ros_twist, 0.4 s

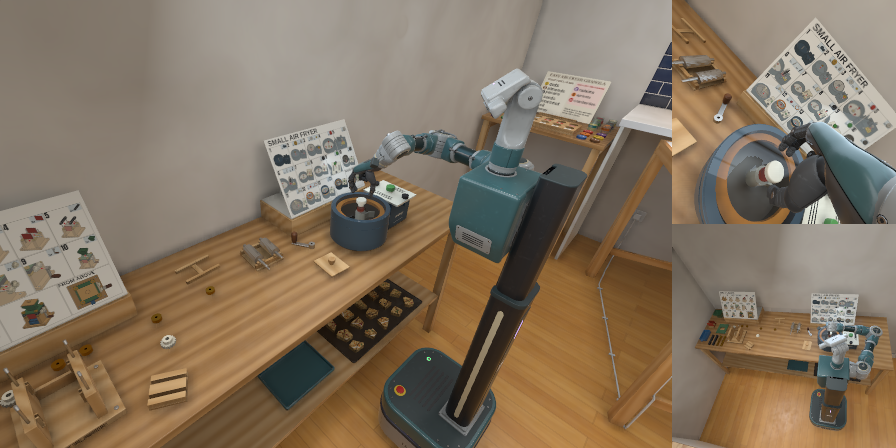R 470 64 211, -1 -5 -100, 99 17 -1, 51, tips 15 14 124, 24 80 125, 6 80 125, -10 40 66, -22 40 59. Base. Camera -233 949 815, 57 -61 -55, -71 -70 5

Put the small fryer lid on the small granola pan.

twist: {linear: {x: -0.145, y: 0.119, z: 0.104}, angular: {x: 0.00, y: 0.00, z: 0.00}}
gripper: {position: 0.051}
thumb: {thumb_x: 0.000, thumb_y: 0.000, thumb_z: 0.000}
index: {index_x: 0.000, index_y: 0.000, index_z: 0.000}
middle: {middle_x: 0.000, middle_y: 0.000, middle_z: 0.000}
ring: {ring_x: 0.000, ring_y: 0.000, ring_z: 0.000}
little: {little_x: 0.000, little_y: 0.000, little_z: 0.000}
cmd_vel: {linear: {x: 0.000, y: 0.000}, angular: {z: 0.000}}
